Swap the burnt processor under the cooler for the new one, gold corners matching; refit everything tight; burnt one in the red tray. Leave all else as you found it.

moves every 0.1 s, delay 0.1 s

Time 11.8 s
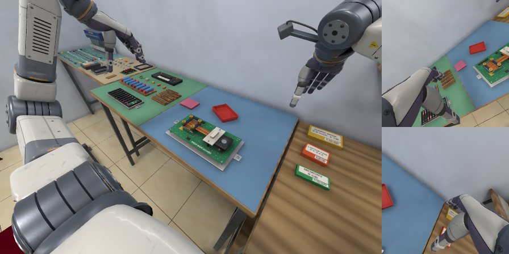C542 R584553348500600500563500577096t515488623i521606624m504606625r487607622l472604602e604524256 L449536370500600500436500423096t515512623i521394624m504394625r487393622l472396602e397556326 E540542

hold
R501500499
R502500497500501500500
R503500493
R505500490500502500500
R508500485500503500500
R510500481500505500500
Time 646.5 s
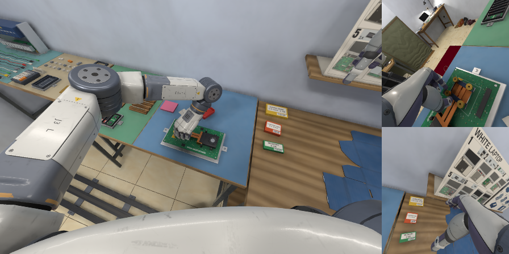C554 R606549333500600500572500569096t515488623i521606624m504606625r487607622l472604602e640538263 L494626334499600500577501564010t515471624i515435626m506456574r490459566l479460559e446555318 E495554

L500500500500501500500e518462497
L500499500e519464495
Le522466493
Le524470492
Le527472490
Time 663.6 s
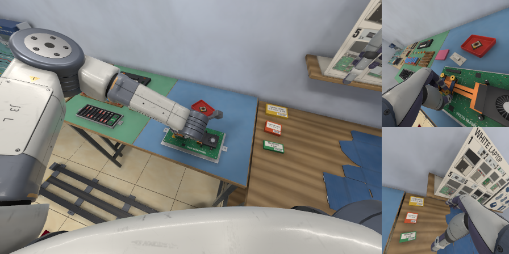C554 R606549333500600500572500569096t515488623i521606624m504606625r487607622l472604602e640539263 L494626334499600500537500407002t516466624i516441625m507456564r490459557l478459551e433536316 E495554

L500500500500565499500e456480482
L500500499500563499500m500500499r500498499
L500500499500560500500e483474486
L500500500500546500500
L500499500499528499500
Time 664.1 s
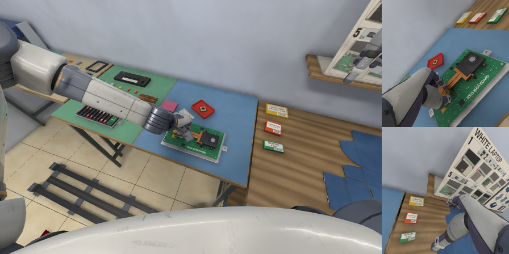C554 R606549333500600500572500569096t515488623i521606624m504606625r487607622l472604602e640538263 L494626334499600500435500424002t516465624i516440625m507455563r490457556l478458551e415525308 E495554

L500500500499514499500
L500499500499510499500
L500500500500509500500
L501500500500509500500
L501500500500509500500
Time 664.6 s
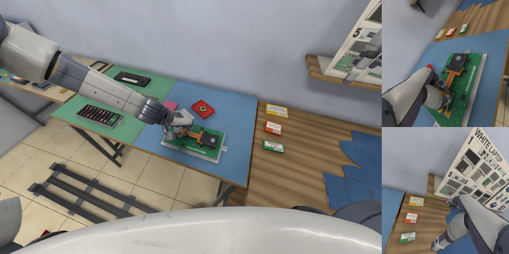C554 R606549333500600500573500569096t515488623i521606624m504606625r487607622l472604602e640538263 L494626334500600500414500449002t516465624i516440625m507455563r490457556l478458551e418518307 E495554

L500500500500509500500t499490497i502512496
L500500500500509500500
L500500500500509500500
L501499500500509500500
L501499500500509500500e506497500
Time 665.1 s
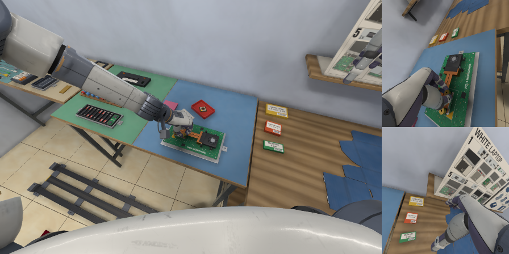C554 R606549333500600500573500569096t515488623i521606624m504606625r487607622l472604602e640538263 L494626334500600500407500463002t515465624i516440625m507455563r490457556l478458551e423515307 E495554

L500500500500509500500
L499500499499509500500
L500500500500519500500e498505502
L501500499500539500500e494519507
L501500499500557500500e489538512
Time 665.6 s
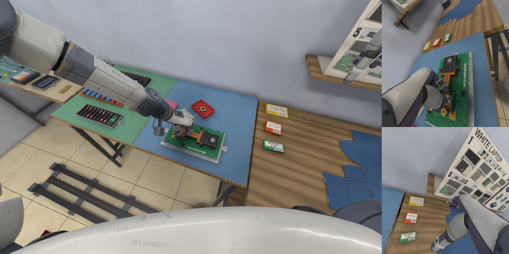C554 R606549333500600500572500569096t515488623i521606624m504606625r487607622l472604602e639538263 L494626334500600500402500481003t515466624i516441625m507455562r490457556l478458551e424515307 E495554

L499500500500565501500i502508497e491551515
L499501500500566501500e503557517
L499500500499565501500e515558516
L499500500499565500500e530546514
L499501500499566500500
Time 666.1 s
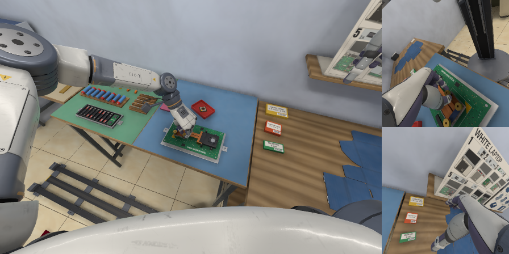C554 R606549333500600500573500569096t515488623i521606624m504606625r487607622l472604602e640538263 L495626334499600501433499574003t514466624i517441625m507455562r490457556l478458551e424537314 E495554

L500500500499566500500
L501500499499566501500e547508504
L500500499499565501500e532519502
Re500500500 L501500498499565500500e518532501
L501500498500554500500t499494498i500505498e508531500
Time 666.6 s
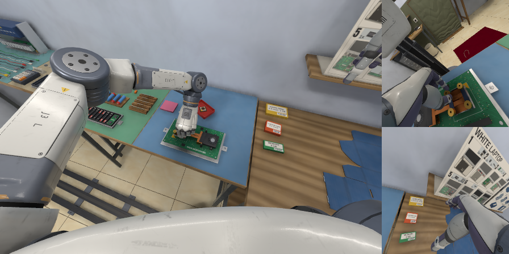C554 R605549333500600500572500569096t515488623i521606624m504606625r487607622l472604602e639538263 L494625334500600500538500592002t517465624i517442625m507455562r490457556l478458551e444547318 E495554

L502500498500531500500t498500500i500499500
L503500497500511501500t497503500i500496501
L502500497t497504500i500495501
hold
hold
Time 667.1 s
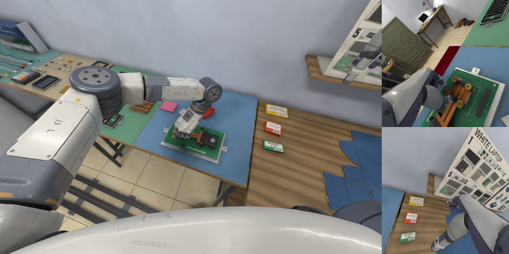C554 R606549333500600500573500569096t515488623i521606624m504606625r487607622l472604602e640539263 L494626334499600500578501563006t517468625i517439625m507455562r490457556l478458551e446555318 E495554

Li500501500
hold
hold
hold
L500497500t500502500i500498500e498505500
L500493500500499499500t499502500e495507500
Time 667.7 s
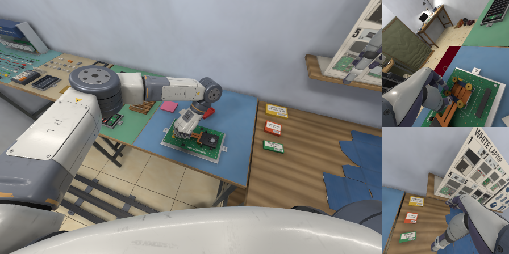C554 R606549333500600500573500569096t515488623i521606624m504606625r487607622l472604602e640539263 L494626334499600500578501563008t516470624i517438625m507455562r490457556l478458551e446555318 E495554

L500487500500493499500t499503500m500501503r500501502l500501501e494508500
L500485500501485500500i499498500m500502507r500504504l501503503e494505500
L500488500500471500500t500501500i499498500m500502507r500501505l500501504e491505500
L500494500500458500500i499498500m500500503r500501503l500501503
L500498500500449500500m500500502r500499504l500499504
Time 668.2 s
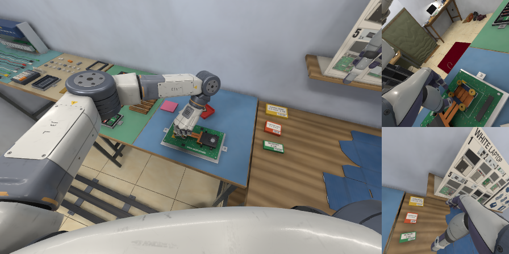C554 R606549333500600500573500569096t515488623i521606624m504606625r487607622l472604602e640538263 L494620334500600500563500577011t515473624i516435625m507457569r490459560l478460554e443558318 E495554

L500499500500445500500m500500502
L500500500500443500500m500501503r500499503
L500500499501443500500m500500502r500500502l500500501
L500500499501443500500m500500502
L500499500501443499500r500501501
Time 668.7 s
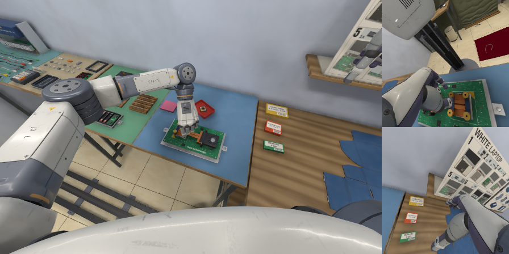C554 R606549333500600500572500569096t515488623i521606624m504606625r487607622l472604602e640538263 L495619334499600500477500597012t515473624i516434625m507458572r490458564l478460558e427562315 E495554

L500499500500442499500m499499502r500501501l501501501
L501500499501443499500
L501500499503447499500
L501500499505451498500l500500501
L501499498505463498500
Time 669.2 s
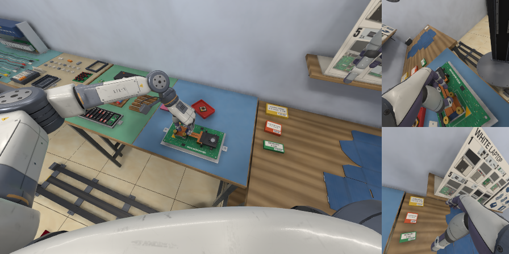C554 R606549333500600500572500569096t515488623i521606624m504606625r487607622l472604602e640538263 L495619334499600501407499537012t515473624i516434625m506457574r490460566l479461559e404561306 E495554

L501499498505479499500
L500500499505490500500
L500501499506493500500
L500501499506494500500e496491498
L500500499506494500500
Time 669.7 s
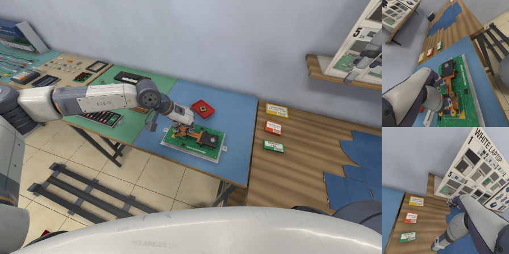C554 R606549333500600500573500569096t515488623i521606624m504606625r487607622l472604602e639538263 L495619334499600509400499499012t515473624i516434625m506457574r490460566l478461560e396556302 E495554

L501500499505494501500e499500499
L501501498505494501500e496515496
L503501497505495500500e497535493
L504501497506495500500e500565486
L500500499505494500500e504578479
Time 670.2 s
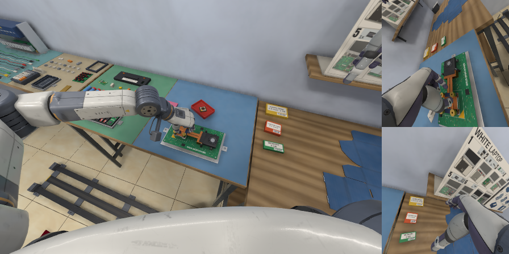C554 R606549333500600500573500569096t515488623i521606624m504606625r487607622l472604602e639538263 L495619333497598518401499489012t515473624i516434625m506457574r490460566l478461560e395560301 E495554

L497501501505492501500e508569478
L497501501507492502500e513556480
L501502499512490504500e524563477
L502503498516487505500e533568472
L502502497519485506500e537561470
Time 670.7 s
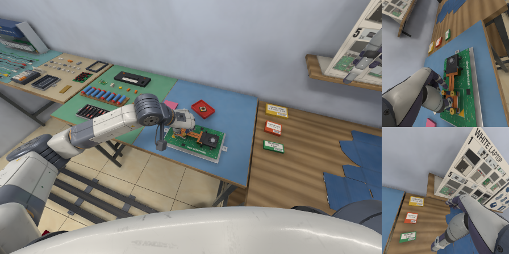C554 R606549333500600500573500569096t515488623i521606624m504606625r487607622l472604602e640538263 L495620334492595529403499476012t515473624i516434625m506457574r490460566l478461560e400593290 E495554

L502501497519485507500e535546473
L502500498515488506500e526530482
hold
hold
hold
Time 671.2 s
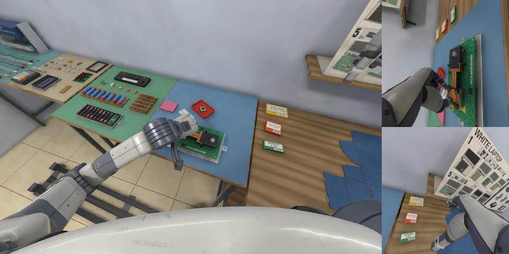C554 R606549333500600500573500569096t515488623i521606624m504606625r487607622l472604602e639538263 L495620334476584548410499456012t515473624i516434625m506457574r490460566l478461560e414614280 E495554

hold
hold
hold
L499487500496507491500e498507489
L496474501491514481500e496512480
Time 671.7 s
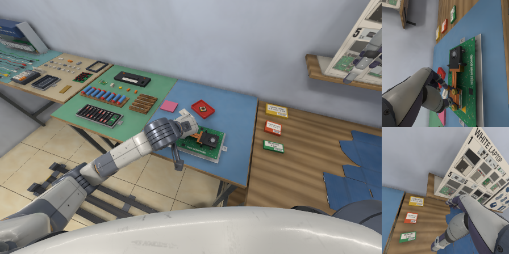C554 R606549333500600500572500569096t515488623i521606624m504606625r487607622l472604602e639538263 L495620334476584548410499457012t515473624i516434625m506457574r490460566l478461560e414614280 E495554

L494468501492519476500e488508479
L495471501496519476500
L496478501499517478500
L496484501499513479500
L497492501499509481500
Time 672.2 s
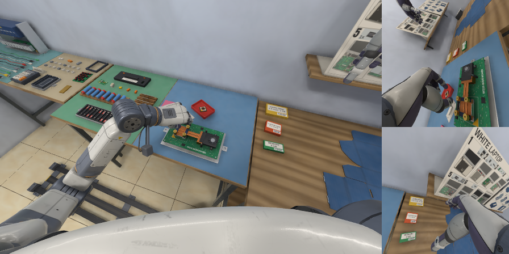C554 R606549333500600500572500569096t515488623i521606624m504606625r487607622l472604602e640538263 L495606334523588541407532483012t515473624i516434625m506457574r490460566l478461560e408616272 E495554

L498497500499506484500
L499500500499504490500
hold
L500501500500500500500
hold
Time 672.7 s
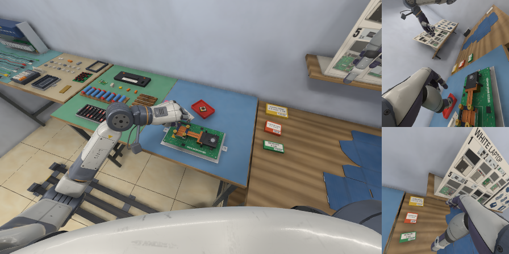C554 R606549333500600500573500569096t515488623i521606624m504606625r487607622l472604602e640538263 L495605334542583537413549490012t515473624i516434625m506457574r490460566l478461560e404617265 E495554

hold
hold
L501499500
L504497499501502499500e498498503
L511492496504504497500e497495505
L518487493506507495500e495493508
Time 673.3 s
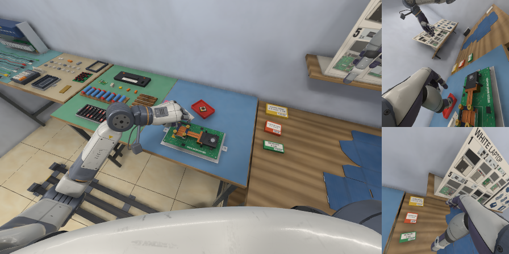C554 R606549333500600500572500569096t515488623i521606624m504606625r487607622l472604602e640538263 L495604333542583537413549491012t515473624i516434625m506457574r490460566l478461560e404617266 E495554

L526482489509510492500e495490512
L530477485510512490500e493487515
L533475482511513488500e491484517
L533473479511513486500e490480519
L532474478510511484500e488477520
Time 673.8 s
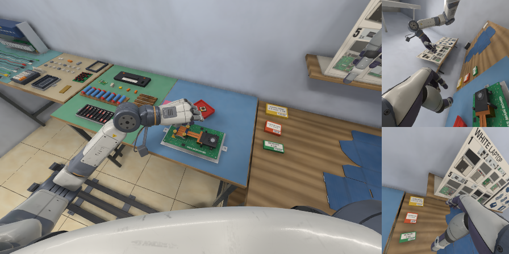C554 R606549333500600500572500569096t515488623i521606624m504606625r487607622l472604602e640538263 L508595328559570540421559513012t515473624i516434625m506457574r490460566l478461560e401612272 E495554

L527476480508508484500e488475520
L522480484507505485500e487473519
L516484489505501486500e487470518
L509491497502495488500e487469516
L502499506500490491500e487469514
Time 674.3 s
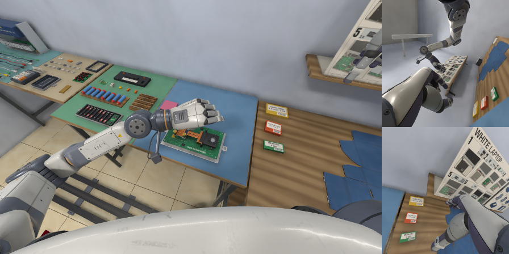C554 R606549333500600500572500569096t515488623i521606624m504606625r487607622l472604602e639538263 L522583319578547540440574531012t515473624i516434625m506457574r490460566l478461560e395598282 E495554

L495507515499486494500e488469512
L487514522499482498500e489468510
L480521527498478503500e489469508
L473526529498477506500e488470505
L467529529498477509500e488472503
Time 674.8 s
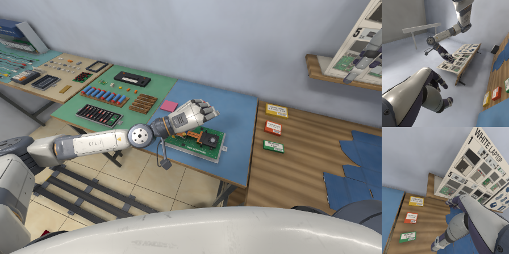C554 R606549333500600500573500569096t515488623i521606624m504606625r487607622l472604602e639538263 L518587327569542559440579514012t515473624i516434625m506457574r490460566l478461560e389583287 E495554

L464529527498478510500e490475502
L464527524498479511500e492478502
L467523519499482511500e494482501
L471518514499486509500e495485500
L479513509499490507500e496490500
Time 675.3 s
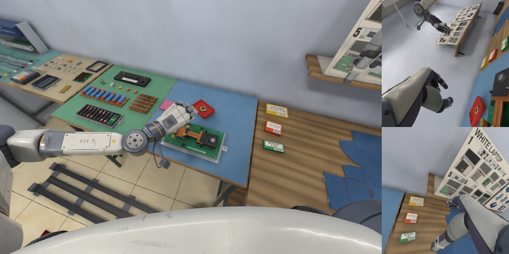C554 R606549333500600500572500569096t515488623i521606624m504606625r487607622l472604602e640538263 L500601340536553577427568488012t515473624i516434625m506457574r490460566l478461560e384572288 E495554

L488507505e498494500
L496503501500498502500
hold
hold
hold
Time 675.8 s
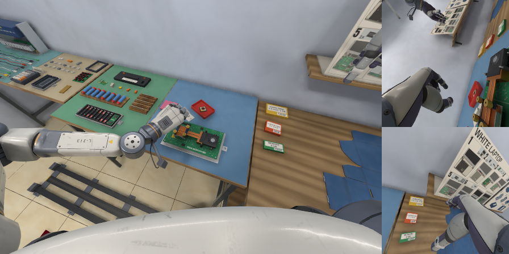C554 R606549333500600500572500569096t515488623i521606624m504606625r487607622l472604602e640538263 L493605343525555579424563481012t515473624i516434625m506457574r490460566l478461560e383569288 E495554

hold
L502503498499496506500
L504507495497491513500
L508515491495482524500e536505533
L509523488494475533500e557530537
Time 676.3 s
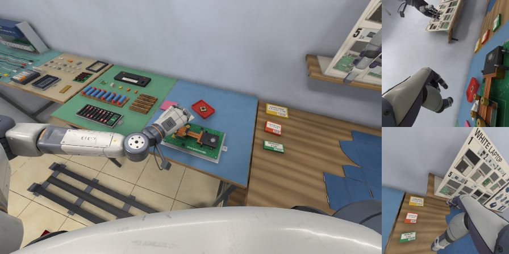C554 R606549333500600500573500569096t515488623i521606624m504606625r487607622l472604602e640538263 L494607342513559580420554473012t515473624i516434625m506457574r490460566l478461560e386567291 E495554

L510529484493471538500e578542539
L509529484494469536500
L508526486497472530500
L507524489499479521500
L503520494500487512500
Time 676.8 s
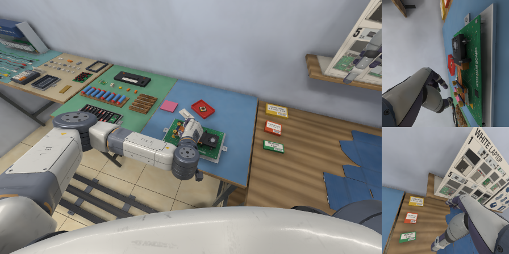C554 R605549333500600500573500569096t515488623i521606624m504606625r487607622l472604602e639538263 L495619334445554564426505433012t515473624i516434625m506457574r490460566l478461560e420583307 E495554

L501517498
L499512500
L500509500
L500505500
hold
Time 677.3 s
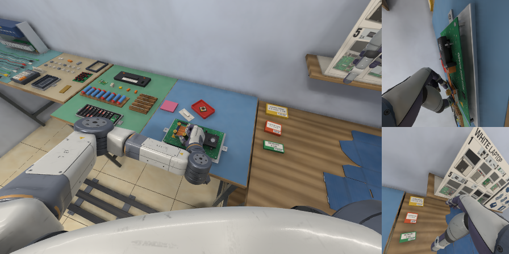C554 R606549333500600500572500569096t515488623i521606624m504606625r487607622l472604602e640538263 L495626333437550559431500427012t515473624i516434625m506457574r490460566l478461560e430588307 E495554

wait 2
Lt500495500i500504500
hold
Lt500495500i500505500
Lt500496500i500505500
Lt500496500i500505500
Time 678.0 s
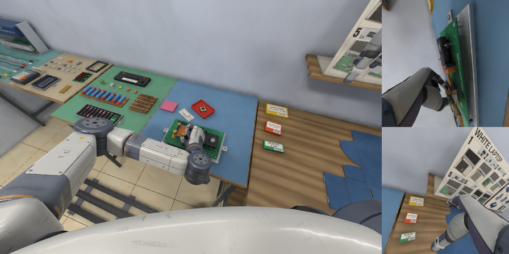C554 R606549333500600500573500569096t515488623i521606624m504606625r487607622l472604602e640538263 L495626333437550559431500427006t515468624i516438625m506457574r490460566l478461560e430589307 E495554

Lt500498500i500501500
Lt501481493i503520492m500500499r500500499l500500499
Lt505462480i508537478m500500497r500500497l501500497
Lt508451466i512547464
Lt507453467i511546465m500500497r500500497l501500497
L501500500t507453468i511547465m500500497r500500497
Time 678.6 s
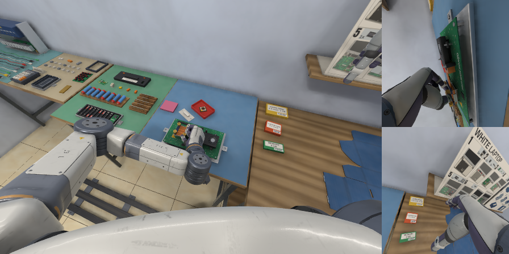C554 R606549333500600500572500569096t515488623i521606624m504606625r487607622l472604602e640538263 L495626333437550559431500427000t516464624i516441625m506456572r490460563l479461557e430589307 E495554

Lt507455469i512549464m500500497l500500498
Lt507456470m500500497r500500497l500500498
hold
L502500501500503500500m500500497r500499497l500499498
L501500500500509500500e489491502
L501500500500515500500m500500497l500499498
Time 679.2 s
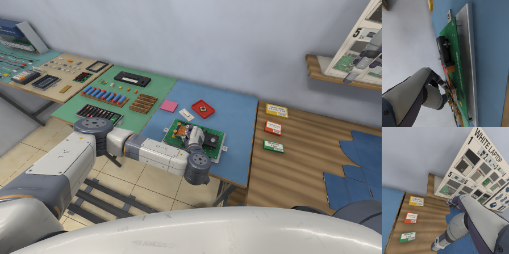C554 R606549333500600500572500569096t515488623i521606624m504606625r487607622l472604602e640538263 L495626333437550560431500428000t516462623i516439625m506456567r491460558l479460553e429588307 E495554

L500500500500517500500m500500497r499499499
L500500500500517499500
L501500500500517499500
L501500500500517500500i512550463m500499499r500499499l500499499e476482499
L501500500500518500500
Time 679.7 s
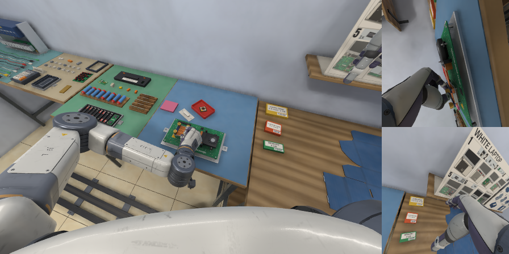C554 R606549333500600500572500569096t515488623i521606624m504606625r487607622l472604602e640538263 L495626333455550574415500447000t516461623i515439625m506456563r490458557l478459552e418582307 E495554

L501500500500518500500
L501500500500518500500
L501500500500514500500t505457471r500499500
hold
L504500500499504499500
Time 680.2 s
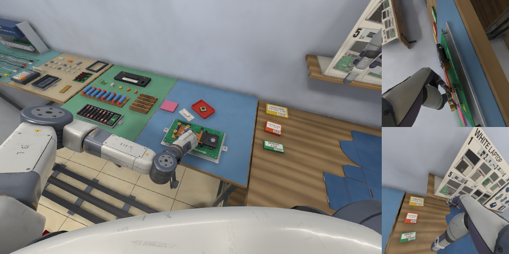C554 R606549333500600500572500569096t515488623i521606624m504606625r487607622l472604602e640538263 L494626333475549583404500472000t517460622i515438625m506455562r490457556l478458551e407574305 E495554

Lt505459473i513552462
hold
L504500500500502500500
L503500500500507500500
L502500500500513500500e485484496
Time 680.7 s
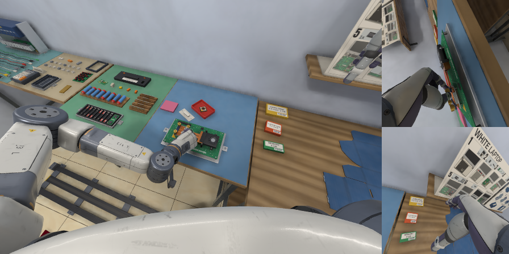C554 R606549333500600500572500569096t515488623i521606624m504606625r487607622l472604602e640538263 L494626333477550584403500474000t517460622i515438625m506455562r490457556l478458551e406573304 E495554

L502500500500517500500
L502500500500517499500
L503500499500512499500
Lt503459474i513553461
L504500500500503500500
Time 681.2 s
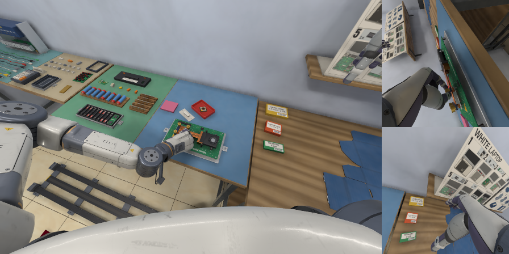C554 R606549333500600500572500569096t515488623i521606624m504606625r487607622l472604602e640538263 L494626333495550587400500494000t518460622i515437625m506455562r490457556l478458551e398567301 E495554

Lt503460473i511549464
hold
L502500505500504500500
L501500505500510500500
L499499508501514500500t506459471i510543469
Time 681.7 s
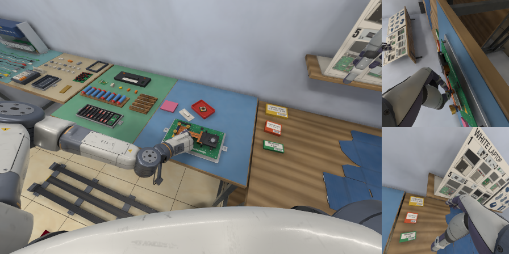C554 R606549333500600500572500569096t515488623i521606624m504606625r487607622l472604602e640538264 L494627332498550586400500497000t517459622i516441624m506455562r490457556l478458551e397566301 E495554

L499499508501516500500
L500499508501514500500e489488493
Li510544467
L503500507
hold
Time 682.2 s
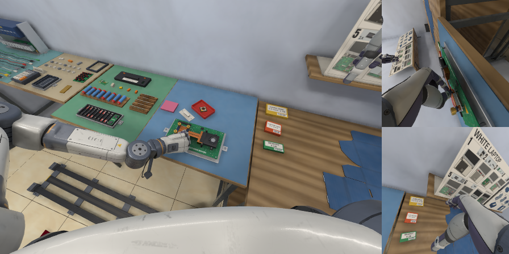C554 R606549333500600500572500569096t515488623i521606624m504606625r487607622l472604602e640538264 L494627332517551585402500519000t518456621i517443624m506455562r490457556l478458551e390561297 E495554

hold
Lt505461473i510544468
Lt503471482i507535479m500500502r500501502l500501501
Lt499495498i502512496m500501507r500503504l501501503
Lt497514503i499493501m500502508r500502507l501502507
Lt497516503i498488502m500501508r500501505l500501504
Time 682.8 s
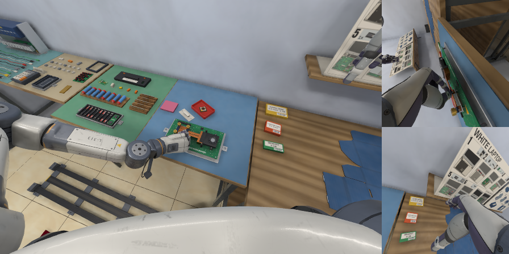C554 R606549333500600500573500569096t515488623i521606624m504606625r487607622l472604602e640539264 L494627332517550585402500519000t518459622i517445624m506456567r490459559l478459553e390561297 E495554

Lt495517503i497486502m500500505
Lt497510501r500500502l500500502
Lt499502500i499499500m500500502r500500502
L500499499t500498500i500502500m500500501r500500502
L500495499t501497500r500500502l501500501
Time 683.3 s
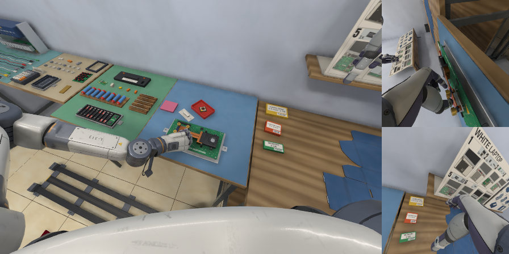C554 R606549333500600500572500569096t515488623i521606624m504606625r487607622l472604602e640538263 L494627333517550585402500519016t514476625i515432626m506457574r490459565l478460558e390561297 E495554

L501491501500499500500
L502484506498493500500
L503480513496483500500t500501500i500499500l500501501
L506481524493468499500e538487529
L507486534489456499500e555495535
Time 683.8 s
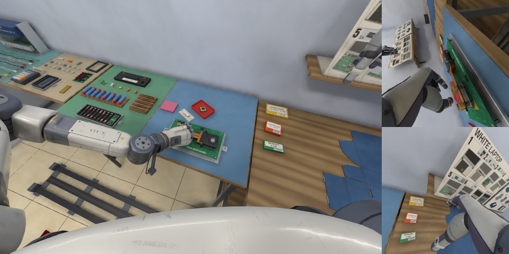C554 R606549333500600500572500569096t515488623i521606624m504606625r487607622l472604602e640538263 L495620337504553585400501505014t515474625i515433626m506457574r490459566l479461559e393557299 E495554

L507490542485451496500e558501532
L506495545481453492500
L503503548474466485500
L499511550468480478500
L496516549466492473500
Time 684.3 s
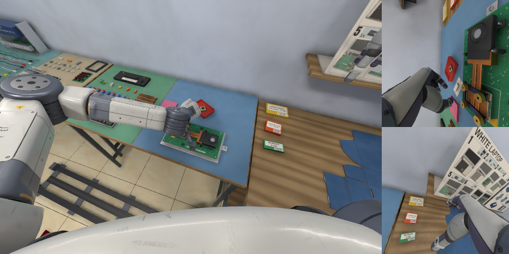C554 R605548333500600500572500569096t515488623i521606624m504606625r487607622l472604602e639538263 L495618356464580549420501440014t515474625i515432626m506457574r490460566l479461560e413556312 E495554

L496517547467497471500e487521491
L497515540473499474500e494531492
L497513530480500480500e501529495
L497509518489500488500e503518498
L498503509496500494500
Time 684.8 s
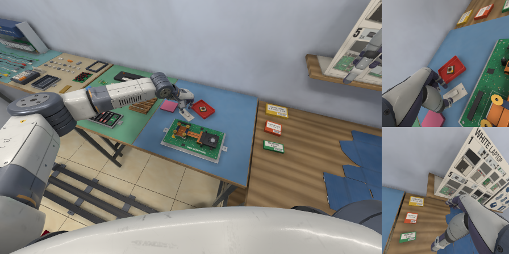C554 R606549333500600500573500569096t515488623i521606624m504606625r487607622l472604602e640538263 L496627373499600504424502435015t515474625i515432626m506457574r490459566l479461560e410567308 E495554

hold
hold
L500500500500500500500
hold
hold
L500503500
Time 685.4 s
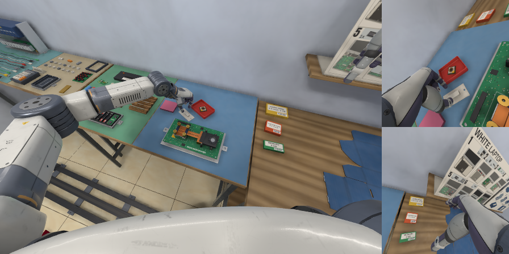C554 R606549333500600500572500569096t515488623i521606624m504606625r487607622l472604602e639538263 L496627374502600502424503435015t515474625i515432626m506457574r490459566l479461560e411568308 E495554

L500506500
L500511500
L500514500
L500516500500500499500
L500515499
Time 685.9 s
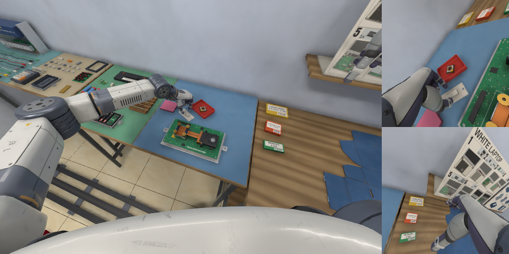C554 R606549333500600500572500569096t515488623i521606624m504606625r487607622l472604602e639538263 L496631374502600502424503435015t515474625i515432626m506457574r490459566l479461560e411570308 E495554

L500511500
L500507500
hold
L500501500
Lt500494500i500506500
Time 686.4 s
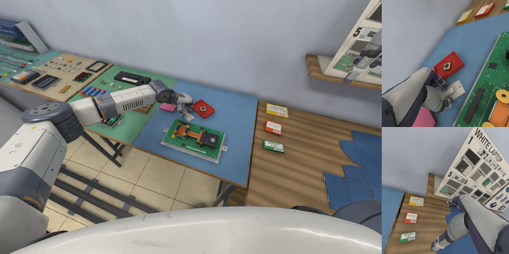C554 R606549333500600500572500569096t515488623i521606624m504606625r487607622l472604602e639538263 L496636374503600502424504435015t515474625i515432626m506457574r490459566l479461560e412573308 E495554

hold
Lt500494500i500507500
Lt500497499i500504499
Lt501493498i502509498m500500499r500500499l500499499
Lt501491497i502510497m500500497r500500497l501499498
